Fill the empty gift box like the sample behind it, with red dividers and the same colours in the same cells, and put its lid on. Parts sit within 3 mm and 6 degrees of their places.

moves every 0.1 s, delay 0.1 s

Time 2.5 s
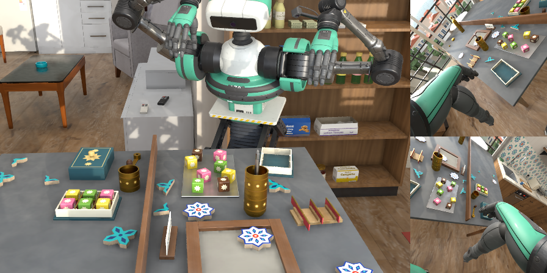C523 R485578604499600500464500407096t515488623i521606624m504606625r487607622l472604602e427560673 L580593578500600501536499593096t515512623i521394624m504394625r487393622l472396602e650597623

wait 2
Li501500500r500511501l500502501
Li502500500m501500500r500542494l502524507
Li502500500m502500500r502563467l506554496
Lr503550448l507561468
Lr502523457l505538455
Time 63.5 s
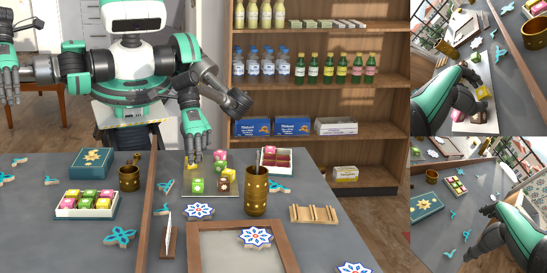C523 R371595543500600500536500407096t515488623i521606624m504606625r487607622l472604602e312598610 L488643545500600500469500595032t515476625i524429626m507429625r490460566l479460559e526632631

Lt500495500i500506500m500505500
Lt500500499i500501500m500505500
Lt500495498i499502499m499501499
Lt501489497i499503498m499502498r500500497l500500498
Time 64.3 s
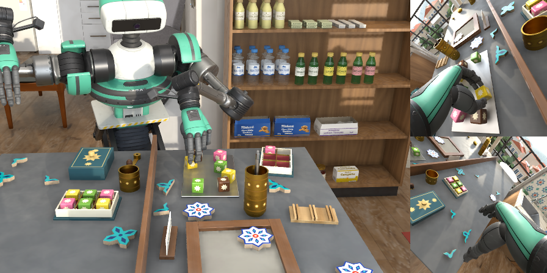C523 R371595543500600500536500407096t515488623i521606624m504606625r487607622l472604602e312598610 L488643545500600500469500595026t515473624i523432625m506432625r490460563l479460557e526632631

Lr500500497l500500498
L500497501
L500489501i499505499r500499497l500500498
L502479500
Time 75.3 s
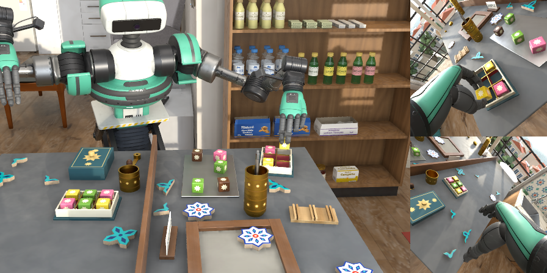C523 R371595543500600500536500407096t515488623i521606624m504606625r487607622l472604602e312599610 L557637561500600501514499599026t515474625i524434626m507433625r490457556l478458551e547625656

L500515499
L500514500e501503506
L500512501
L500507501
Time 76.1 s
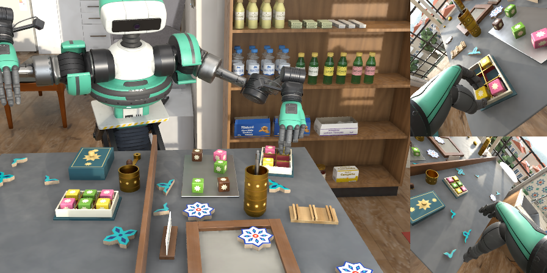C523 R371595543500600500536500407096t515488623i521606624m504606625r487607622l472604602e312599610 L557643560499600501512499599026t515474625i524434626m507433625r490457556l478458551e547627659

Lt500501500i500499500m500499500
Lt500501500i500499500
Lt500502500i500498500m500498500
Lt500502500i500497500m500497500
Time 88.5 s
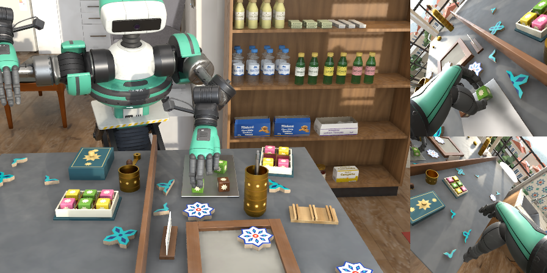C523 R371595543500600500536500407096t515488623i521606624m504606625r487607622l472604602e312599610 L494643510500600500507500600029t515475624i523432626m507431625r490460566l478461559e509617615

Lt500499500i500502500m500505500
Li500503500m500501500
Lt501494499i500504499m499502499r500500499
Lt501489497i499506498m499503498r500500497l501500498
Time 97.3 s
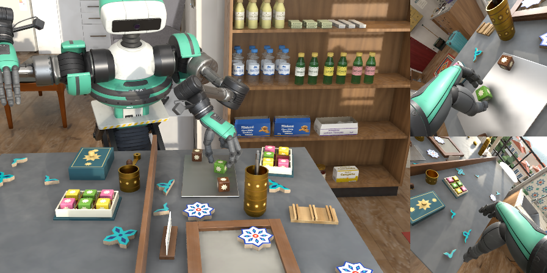C523 R371595543500600500536500407096t515488623i521606624m504606625r487607622l472604602e312599610 L509643538500600499407500538040t515480625i524425626m507425625r490460566l479460560e521619622

Lt500493500i500506500m500505500
Lt500494500i500506500m500505500
Lt500494500i500506500m500505500
Lt501498499i499502499m500501499
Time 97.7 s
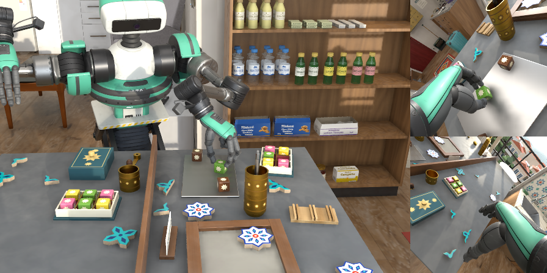C523 R371595543500600500536500407096t515488623i521606624m504606625r487607622l472604602e312599610 L510643538500600499407500538027t514474625i524432626m507431626r490460566l479460560e521619622

Lt501493498i499503499m500502499r500500499l500500499
Lt501489496i499504498m500503498r500500497l500500497
Lt501489497
Li499505499m499504499r500500497
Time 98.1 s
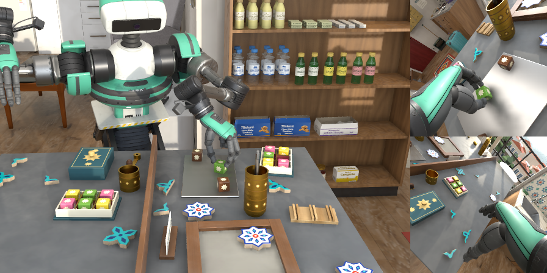C523 R371595543500600500536500407096t515488623i521606624m504606625r487607622l472604602e312599610 L510643538500600500407500538026t515472624i524432625m507431625r490460563l479460557e521619622

Lt501491498i499506499r500500497l501499498
Ll501499498
Lr500500497l501499498
L500495500l500500498
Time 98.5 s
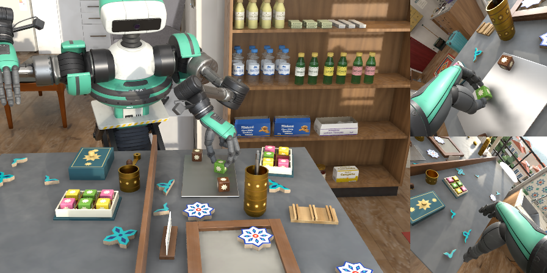C523 R371595543500600500536500407096t515488623i521606624m504606625r487607622l472604602e312599610 L509643538500600500407500538026t515473624i524432625m506431625r490460561l479460555e521619622

L500486500r500499497l500500498
L503476501e502485498
L509468504501499500500r500499498l500499498
L523470507501497501500
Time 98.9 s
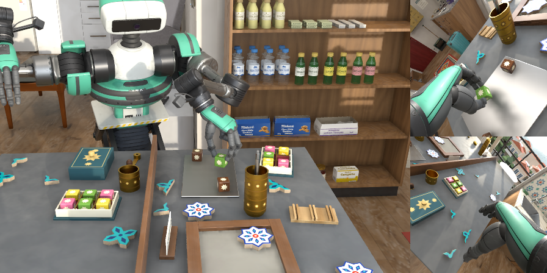C523 R371595543500600500536500407096t515488623i521606624m504606625r487607622l472604602e312599610 L511635538500600500407500537026t515473624i524432625m506431625r490459557l478459553e521614621

L539481510501495503500
L551493513501493504500r500499499
L556498514501492505500
L556500514501492505500
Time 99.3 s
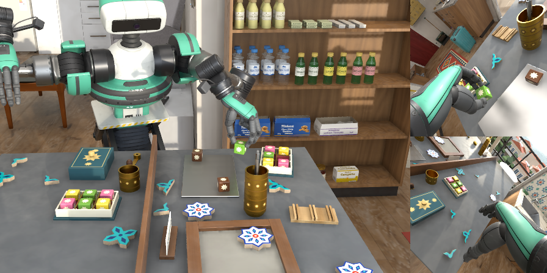C523 R371595543500600500536500407096t515488623i521606624m504606625r487607622l472604602e312599610 L529630543495600501404495529026t515473624i524432625m506431625r490458556l478458552e529612626

L555500514502493504500t500491498r499499499l500500499e518495516
L552500514502493503500e516493514
L549500513501493503500
L537505510501495503500
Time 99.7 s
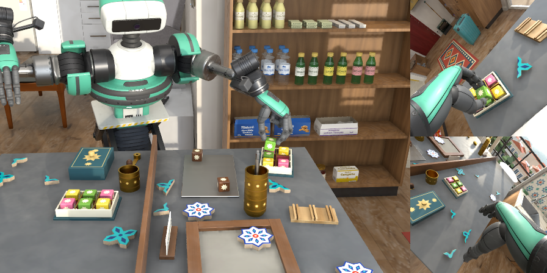C523 R371595543500600500536500407096t515488623i521606624m504606625r487607622l472604602e312599610 L548630548489599503403489520026t514473624i524432625m506431625r490458556l478458551e534611631

L522511506500497502500
L508513502
L502507500
L500501500500500499500
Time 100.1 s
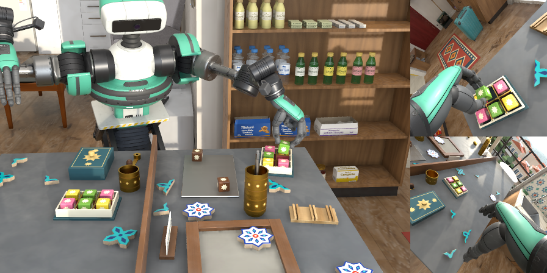C523 R371595543500600500536500407096t515488623i521606624m504606625r487607622l472604602e312599610 L556634550487599502402486516026t514473624i524432625m506431625r490457555l478458551e536612633

hold
hold
hold
L500509500500498499500
L500517500499497498500
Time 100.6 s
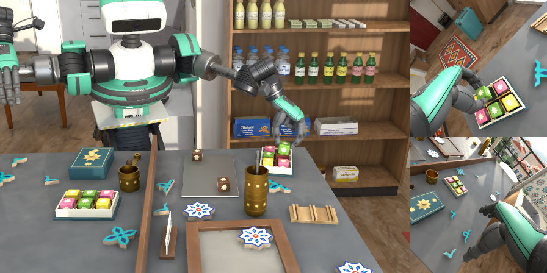C523 R371595543500600500536500407096t515488623i521606624m504606625r487607622l472604602e312599610 L556634550487599502402487516026t514473624i524432625m506431625r490457555l478458551e536613634

L500521500499497498500
L500518500
L499511500
hold
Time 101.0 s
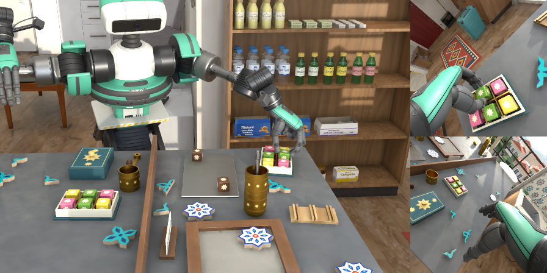C523 R371595543500600500536500407096t515488623i521606624m504606625r487607622l472604602e312599610 L556641550489599501401489513026t514473624i524432625m506431625r490457555l478458551e537616635

hold
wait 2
Lt501496499i500503499m500502499
Lt500501500i500501500m500501500
Li500499500m500499500
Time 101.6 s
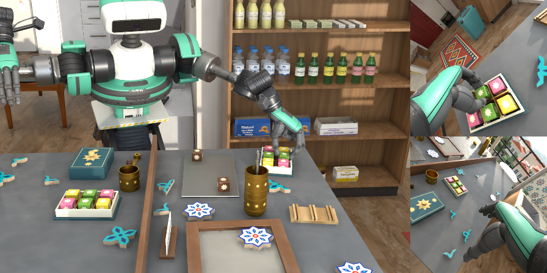C523 R371595543500600500536500407096t515488623i521606624m504606625r487607622l472604602e312599610 L556643550489599501401489513026t514473624i524432625m506431625r490457555l478458551e537617635

L500500500t500501500i500498500m500498500
Lt500501500i500497500m500497500
hold
Li500499500m500499500
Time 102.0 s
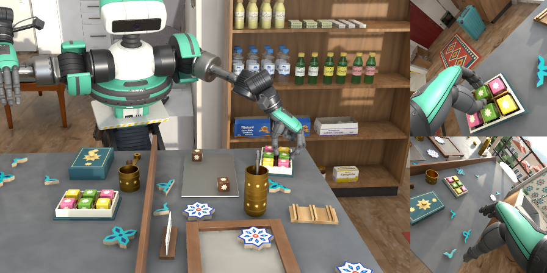C523 R371595543500600500536500407096t515488623i521606624m504606625r487607622l472604602e312599610 L556643550489599501401489513031t514475624i524429626m506429625r490457555l478458551e537617635

hold
L500494500
L499485500500501500500
L490478500500504500500t501501500m500501500r500501502l500501502
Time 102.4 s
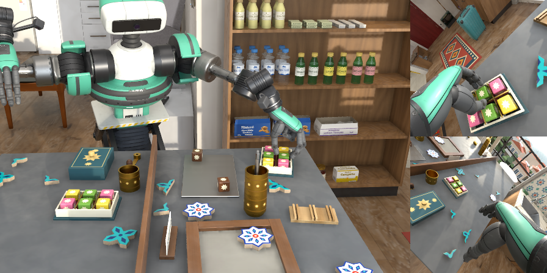C523 R371595543500600500536500407096t515488623i521606624m504606625r487607622l472604602e312599610 L556640550489599501401489513031t514475624i524429625m506429625r490457555l478458551e536615634

L475477500500509499500r500501504l500501503
L460481499499514499500r500502507l501503504e501497501
L449489499499517499500l501501505
L443495499499519500500
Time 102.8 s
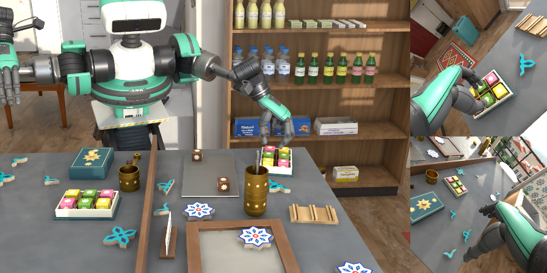C523 R371595543500600500536500407096t515488623i521606624m504606625r487607622l472604602e312599610 L542633549491600502405491530032t514476624i524429625m506430625r490460562l478461555e536614634

L441498498499520500500r500500502l501500503
L442497498499521500500r500500502
L441497498499521499500r500500502l500500502
L441496498499520499500r500500502e490501490
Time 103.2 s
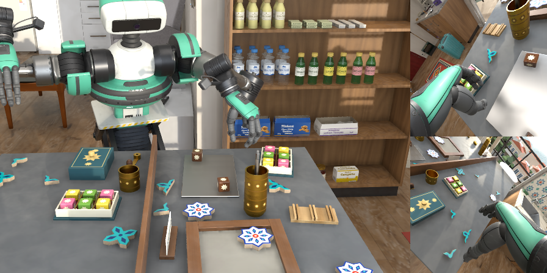C523 R371595543500600500536500407096t515488623i521606624m504606625r487607622l472604602e312599610 L518632548493600502418493556032t514476624i524429625m506430625r490460565l479461558e533618632

L442497498499520500500l500500501e489499489
L442497498499520500500
L441497499499521500500
L442497499499520499500
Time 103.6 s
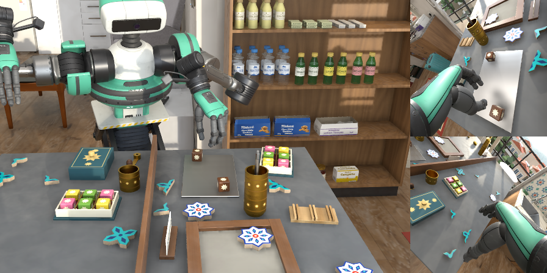C523 R371595543500600500536500407096t515488623i521606624m504606625r487607622l472604602e312599610 L494631547495600503437495578032t514476624i524429625m506430625r490460566l478461559e528618627

L442497499499520499500
L442496498499520500500
L442496498499521500500e478496485
L442497498499521500500e480488486
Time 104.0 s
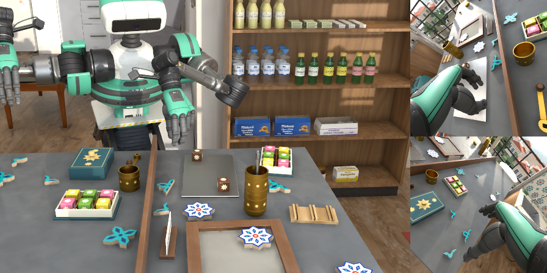C523 R371595543500600500536500407096t515488623i521606624m504606625r487607622l472604602e312599610 L470629547497600503462496592032t514476624i524429625m506430625r490460566l478461559e519617620

L441497499499520499500e484478487
L442497499498520499500e482476487
L442497499498520500500e477484487
L442496498499520500500
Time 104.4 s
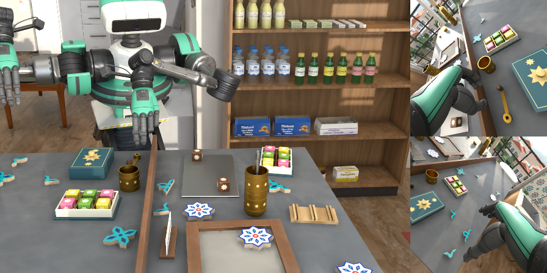C523 R371595543500600500536500407096t515488623i521606624m504606625r487607622l472604602e312599610 L449629546499600502486498599032t515476624i524429625m506430625r490460566l478461559e513611616

L442497498499520500500
L444497498498520500500e470489490
L447499499498519500500e475478493
L459503500499514500500e482476496
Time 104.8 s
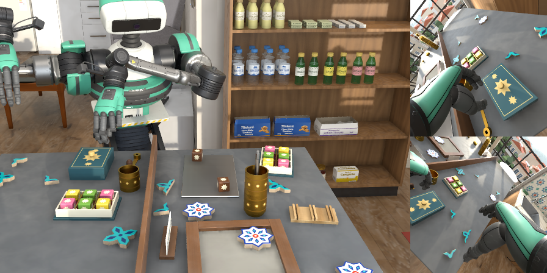C523 R371595543500600500536500407096t515488623i521606624m504606625r487607622l472604602e312598610 L423628545500600501518499598032t515476624i524429625m506430625r490460566l478461559e498604610

L476511500499508500500e491483498
L490513499e500492500
L499507499500501501500
L501501500
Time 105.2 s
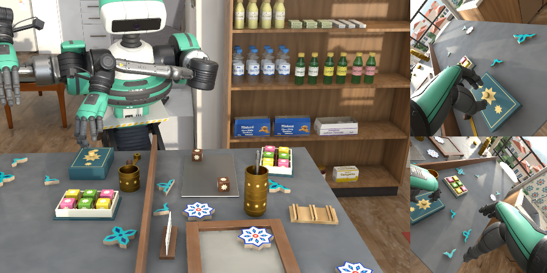C523 R371595543500600500536500407096t515488623i521606624m504606625r487607622l472604602e312599610 L417632545501600500525500597032t515476624i524429625m506430625r490460566l478461559e496600610

hold
hold
L501508499t501498500i500501500m500501500e503498501
L502516498t501493499i499504499m500503499r500500499l501500499e505495502
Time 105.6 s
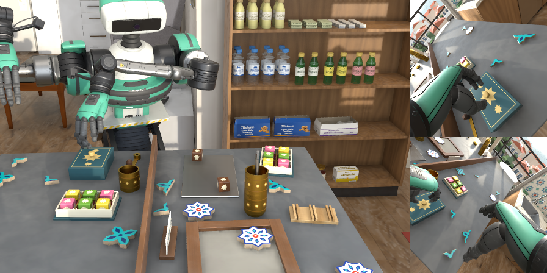C523 R371595543500600500536500407096t515488623i521606624m504606625r487607622l472604602e312599610 L417632545500600500525500597032t515476624i524429625m506430625r490460566l478461559e496600610

L502519498t500498500i500501500m500501500r500500501l501500500e505493502
L500517500t500495499i500503499m500502499r500500499l500500499e504493502
L500511501t500502500i500500501m500500501r500500501l500500501e503496501
L500504500499500500500e501499500
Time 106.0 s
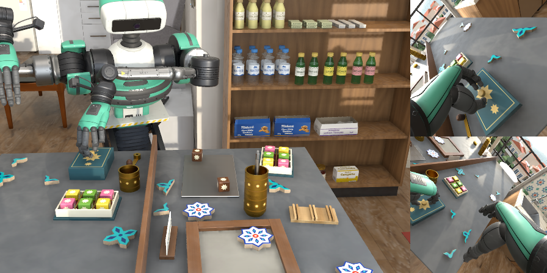C523 R371595543500600500536500407096t515488623i521606624m504606625r487607622l472604602e312598610 L417639544500600500525500597024t515472624i524432625m506432625r490460565l479461559e498597610

Lt500503501e501500500
hold
hold
Lt500497500i500505500m500503500
Lt500494500i500507500m500506500
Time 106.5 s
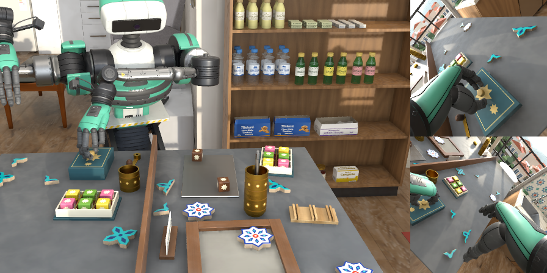C523 R371595543500600500536500407096t515488623i521606624m504606625r487607622l472604602e312599610 L417640544500600500525500597026t515474625i523433626m506432626r490460566l479461560e498597610

Lt500494500i500507500
Lt500495500i500507500m500506500
Lt500495500i500507500m500506500
Lt500495499i500508499m500506499
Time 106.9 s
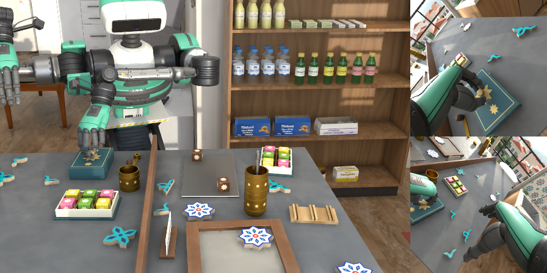C523 R371595543500600500536500407096t515488623i521606624m504606625r487607622l472604602e312599610 L417640544500600500525500597013t515468625i524440626m506439626r490460566l479461560e498597610

Lt500500499i500502499m500506500
Lt501493498i499505498m500502499r500500499l500500499
Lt501487496i499506497m500504497r500500497l501500497
Lt501486496i499506498m500503497
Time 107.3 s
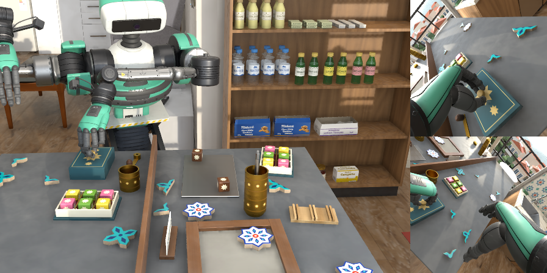C523 R371595543500600500536500407096t515488623i521606624m504606625r487607622l472604602e312599610 L417640544500600500525500597011t515469625i524443626m506442626r490460566l478461559e498597610

Lr500500497l501499497
Lr500500497l501500497
Lt502489497i498507498m500505498r500500497l501500498
Lr500500497l500500498
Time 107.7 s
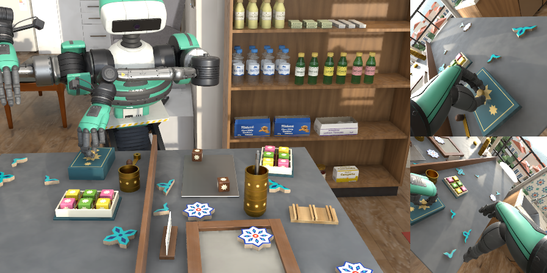C523 R371595543500600500536500407096t515488623i521606624m504606625r487607622l472604602e312599610 L417640544500600500525500597010t515467624i524443626m506441625r490460561l479461555e498597610

hold
L500497500r500499497l500500498
L500489500
L501478501t502488497r500499498l500499498e499482502
L505463501r500499498e502471505
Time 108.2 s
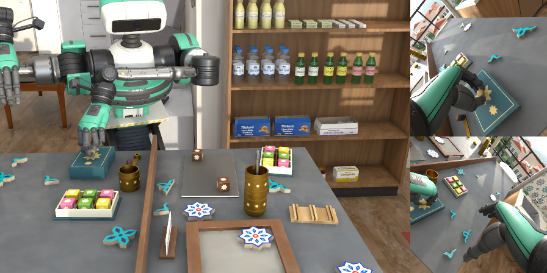C523 R371595543500600500536500407096t515488623i521606624m504606625r487607622l472604602e312599610 L417638544500600500525500597010t515467624i524443626m506441625r490459558l479461553e498596610

L513452500t502487496i498508497m500506497e506470507
L528454501500501500500t502486496r500499499l500499499
L543463501500502500500t502485495i498509497m500507497r499499499
L555478501501502500500l500499499
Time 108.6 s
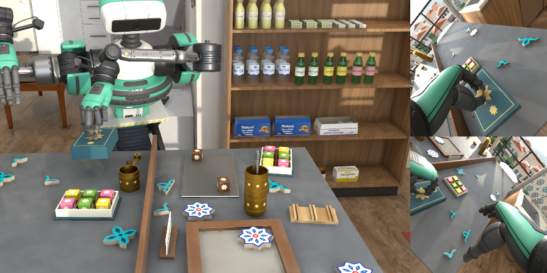C523 R371595543500600500536500407096t515488623i521606624m504606625r487607622l472604602e312598610 L423622544500600499526501597009t515467624i524443626m506441625r490458557l478459551e501586613

L559489501501502500500r500499499
L561497501500502500500m499507497
L561499501500502500500
L562500501500502500500
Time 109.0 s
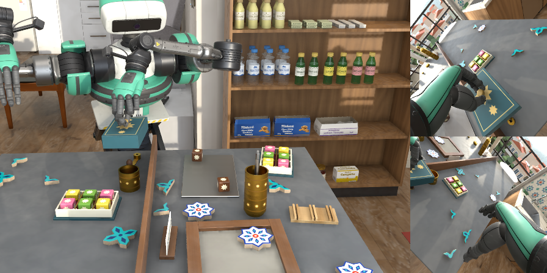C523 R371595543500600500536500407096t515488623i521606624m504606625r487607622l472604602e312599610 L449616545500600499529501596009t515466624i524443626m506441625r490457556l478458551e522589622

L562499501501502500500
L562499501501502500500
L561499502500503500500e527507525
L561500502e525506526
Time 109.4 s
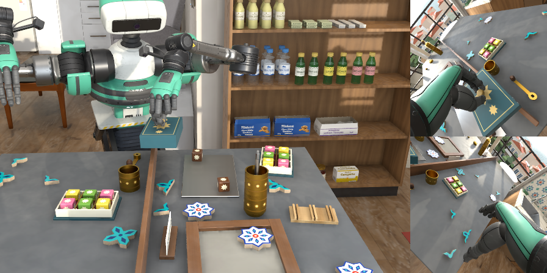C523 R371595543500600500536500407096t515488623i521606624m504606625r487607622l472604602e312599610 L471616545500600500531500595009t515466624i524443626m506442625r490457555l478458551e532593630

L561499501500502500500e520506523
L562500501501502500500e516507519
L562499501501502499500e513505517
L562500501500502499500e511505515
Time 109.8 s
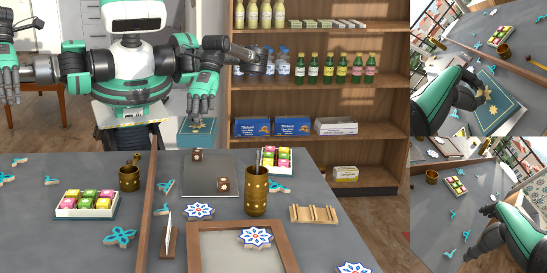C523 R371595543500600500536500407096t515488623i521606624m504606625r487607622l472604602e312598610 L496616546499600500535501594009t515466624i524443626m506442625r490457555l478458551e541595639

L561499501500502500500e509503514
L561500502500502500500e507502511
L561499501500502499500e504500507
L561499501500502499500
